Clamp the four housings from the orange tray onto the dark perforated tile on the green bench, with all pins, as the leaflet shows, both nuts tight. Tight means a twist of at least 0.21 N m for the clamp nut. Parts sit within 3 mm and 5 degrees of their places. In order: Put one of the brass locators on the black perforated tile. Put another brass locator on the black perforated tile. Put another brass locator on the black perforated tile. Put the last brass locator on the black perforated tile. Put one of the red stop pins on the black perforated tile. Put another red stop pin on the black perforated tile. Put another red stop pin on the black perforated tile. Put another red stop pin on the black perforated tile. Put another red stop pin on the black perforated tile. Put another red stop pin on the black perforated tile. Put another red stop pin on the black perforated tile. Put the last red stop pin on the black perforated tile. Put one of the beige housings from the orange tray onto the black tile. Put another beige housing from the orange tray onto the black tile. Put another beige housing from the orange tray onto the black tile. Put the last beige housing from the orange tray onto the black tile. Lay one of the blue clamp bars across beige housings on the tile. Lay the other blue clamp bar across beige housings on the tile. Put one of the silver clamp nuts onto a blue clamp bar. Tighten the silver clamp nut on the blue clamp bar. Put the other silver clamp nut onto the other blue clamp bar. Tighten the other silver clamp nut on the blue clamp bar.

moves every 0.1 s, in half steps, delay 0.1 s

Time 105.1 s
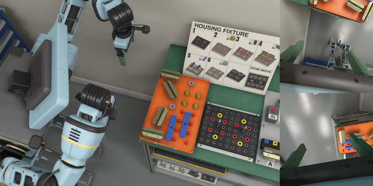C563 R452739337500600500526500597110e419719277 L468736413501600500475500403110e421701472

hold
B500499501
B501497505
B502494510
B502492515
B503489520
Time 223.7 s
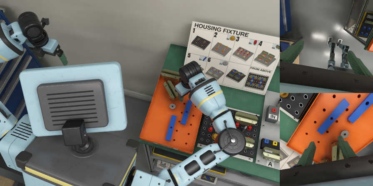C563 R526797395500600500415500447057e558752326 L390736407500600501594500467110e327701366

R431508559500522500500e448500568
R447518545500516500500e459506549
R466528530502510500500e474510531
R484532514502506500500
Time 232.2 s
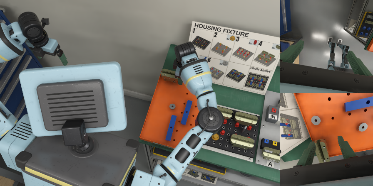C563 R522797419499600499470499405057e538751347 L390736407500600501594500467110e327701366

R454524542
R477530523
R493528509
R500518502
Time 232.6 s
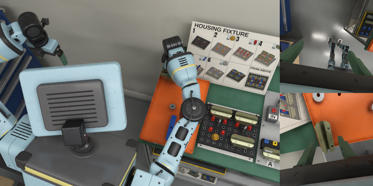C563 R514802427500600499470499405057e529754353 L390736407500600501594500467110e327701366

hold
hold
hold
R500510500500502498496
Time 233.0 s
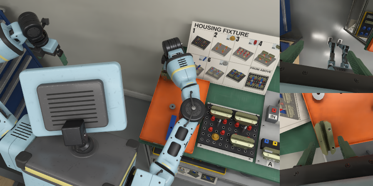C563 R514804427500600500470500405057e530755353 L390736407500600501594500467110e327701366

R500524502
R500534502500500500500
R500532500
R500524498
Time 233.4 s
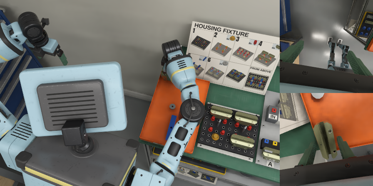C563 R514810428500600500469500405053e530758353 L390736407500600501594500467110e327701366

R500512500
hold
R500502500
R500502500500500500460
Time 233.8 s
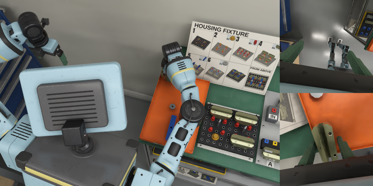C563 R514812428500600500469500405053e530759353 L390736407500600501594500467110e327701366

R500500500500500500460
R500500500500500500460
R500500500500500500490e500492500
R500500500500500500490
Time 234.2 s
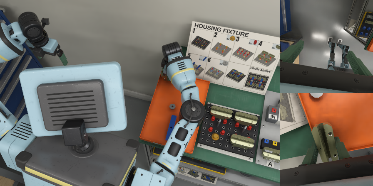C563 R514812428500600500469500405041e530758353 L390736407500600501594500467110e327701366

R500500500500500500490
hold
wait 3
R500482500
R502462498
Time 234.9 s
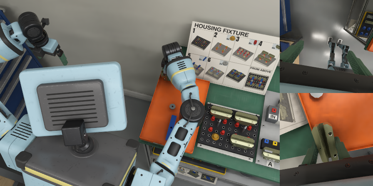C563 R514812428500600500469500405041e530758353 L390736407500600501594500467110e327701366

R505452491
R513454478
R528462453
R541474433
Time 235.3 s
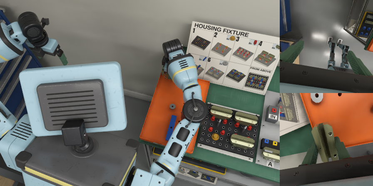C563 R516802424500600500469500405041e536754348 L390736407500600501594500467110e327701366

R554480412e589490423
R560478401e588490413
R560476397e579494410
R563476395e572498403
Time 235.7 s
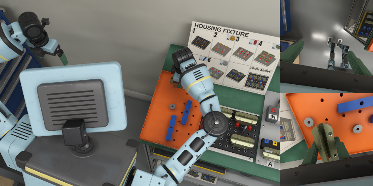C563 R528798405501600501469501405041e555752330 L390736407500600501594500467110e327701366

R563476395e562494401
R563478395e552494400
R563474395
R563476395
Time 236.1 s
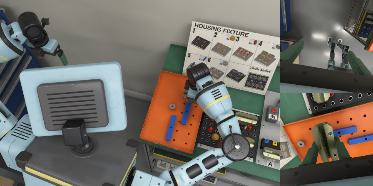C563 R541793382501600500469501405041e567751307 L390736407500600501594500467110e327701366

R562476397
R562480399
R557498405500498500500
R552522414
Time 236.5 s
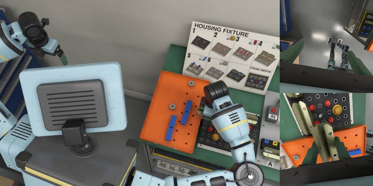C563 R554789359500600501469501405041e572753284 L390736407500600501594500467110e327701366

R537550436
R521566464
R508558485
R503536496
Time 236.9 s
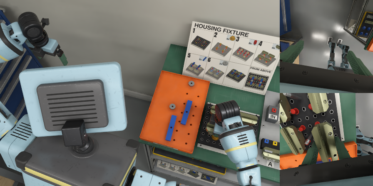C563 R561801347500600500470500405041e572757272 L390736407500600501594500467110e327701366

R500516500
hold
hold
R500500500
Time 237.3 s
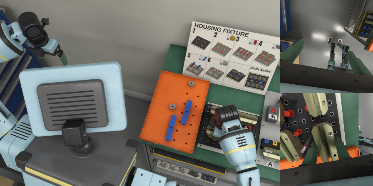C563 R561804347500600500470501405041e572757271 L390736407500600501594500467110e327701366

hold
R500502500498500502500
R500506500
R498508500500500500500
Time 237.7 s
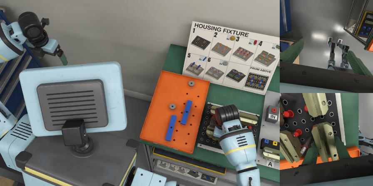C563 R562805347500600499470499405041e572757272 L390736407500600501594500467110e327701366

R498508500
R500508500
R500508500
R500508500
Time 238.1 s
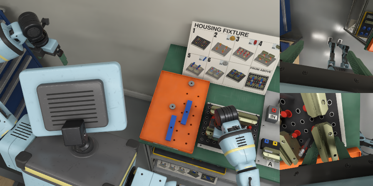C563 R561808347500600500470500405041e572758272 L390736407500600501594500467110e327701366

R500508500
R500508500
R500508500
R500508500
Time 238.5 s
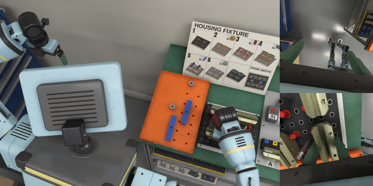C563 R561810347500600500470500405041e572758271 L390736407500600501594500467110e327701366

R500506500
R498506500
hold
hold
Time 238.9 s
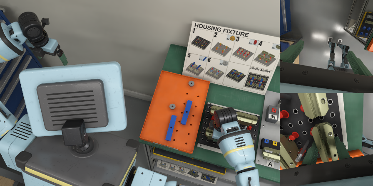C563 R561811347500600500470500405041e572758271 L390736407500600501594500467110e327701366

R500498500
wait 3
R500500500500500500514
R500500500500500500513
hold
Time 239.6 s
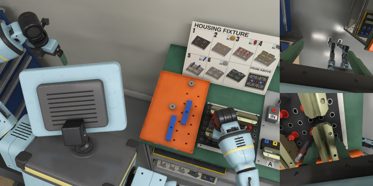C563 R561811347500600500470500405054e572758271 L390736407500600501594500467110e327701366

hold
R500494500
R500480500
R500462500
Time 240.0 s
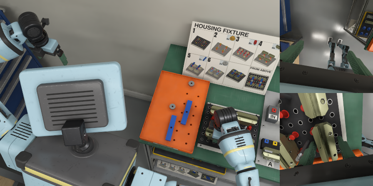C563 R561809347500600500470500405054e572758271 L390736407500600501594500467110e327701366

R500442500
R495436505500508500500
R481448518500526500500
R470472530500544500496
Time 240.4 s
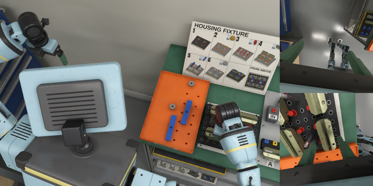C563 R560797349500600500461500408054e572756275 L390736407500600501594500467110e327701366

R458498543500562500500
R451516550500574500497
R449522552500578500500e498498560
R447520551500580502497
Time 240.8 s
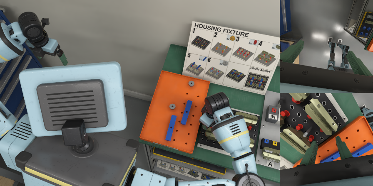C563 R550799359500600500420500440047e572756287 L390736407500600501594500467110e327702366

R446518553500580502500
R446522553500580500497
R446524553500580500500
R451524550502576500500
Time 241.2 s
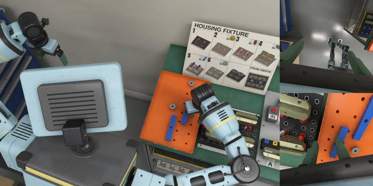C563 R538803371500600499400500497041e569757302 L390736407500600501594500467110e327702366

R458532541502564500500
R468540530500548500500e487510535
R484536516500526500500
R495526505
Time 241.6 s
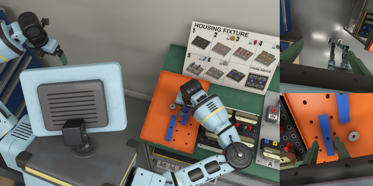C563 R531811378500600500405500533041e566760310 L390736407500600501594500467110e327701366

hold
hold
R500500500
hold
R500506500500502500494
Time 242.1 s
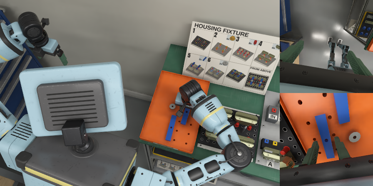C563 R531813378500600500405500533041e566761310 L390736407500600501594500467110e327701366

R500518500
R498528500
R500524500
R500516500500498500500
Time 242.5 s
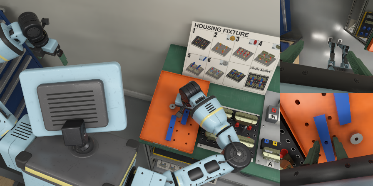C563 R531817378500600500406500533035e566763310 L390736407500600501594500467110e327701366

hold
hold
R500500500500500500465
hold
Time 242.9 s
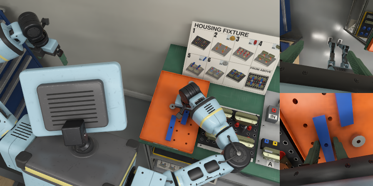C563 R531818378500600500406500533035e566763310 L390736407500600501594500467110e327701366

hold
hold
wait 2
R500484500
R500464500
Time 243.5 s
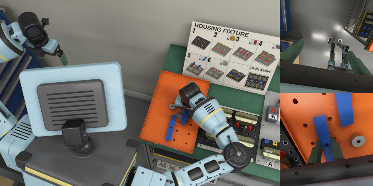C563 R531818378500600500406500533023e566763310 L390736407500600501594500467110e327701366

R502440500
R506428497
R526434489e506470483
R547450480e513474463
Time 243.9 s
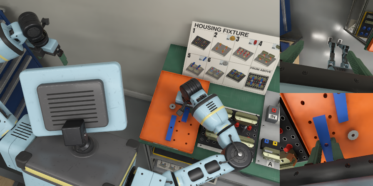C563 R532805378500600500405500532023e567757309 L390736407500600501594500467110e327701366

R570468471
R586476463
R596476461500498500500
R600474459
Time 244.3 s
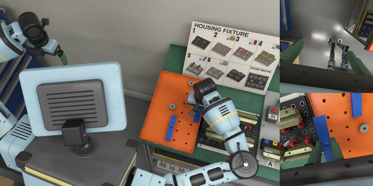C563 R548798371500600500405500532023e570756296 L390736407500600501594500467110e327701366

R600476459
R600476459
R602476459500498498500
R598476459e503490464
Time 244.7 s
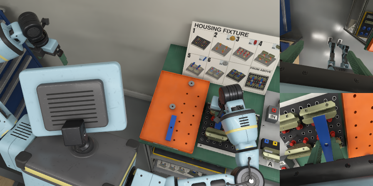C563 R570793361499600500405500531023e572755286 L390736407500600501594500467110e327701366

R588480463e501490474
R573490469500500500500e500496482
R554514477
R538534485
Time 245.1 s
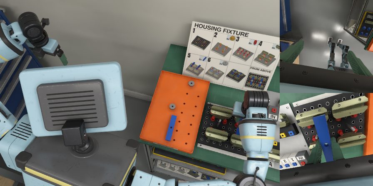C563 R589790354499600500405499531023e572754281 L390736407500600501594500467110e327701366

R519538492
R506528497
R500514500
hold
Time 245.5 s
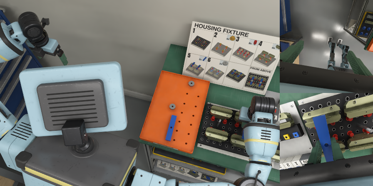C563 R593798352500600500405500531023e572756279 L390736407500600501594500467110e327701366

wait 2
R498498500500498500500
R498500502
R500504502
R500508500
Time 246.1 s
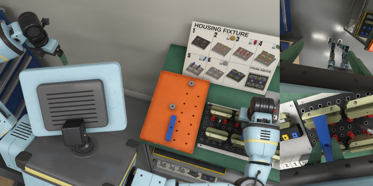C563 R592798352500600500405500530023e572756279 L390736407500600501594500467110e327701366

R500510500
R500508500
R498508500
R498508498
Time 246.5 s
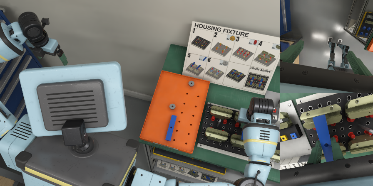C563 R592801353500600500405500530023e572757279 L390736407500600501594500467110e327701366

R500510498
R500510500
R500508500
R500508500
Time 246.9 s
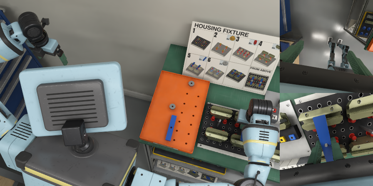C563 R592803352500600500405500530023e572757279 L390736407500600501594500467110e327701366

R500508500
R500508500
R500504500
hold
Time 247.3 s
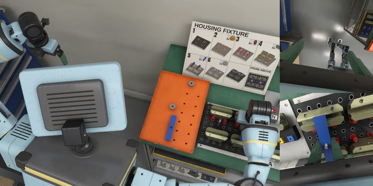C563 R592805352500600500405500530023e572758279 L390736407500600501594500467110e327701366

hold
R500502500500500500515
R500502500500500500512
hold
hold
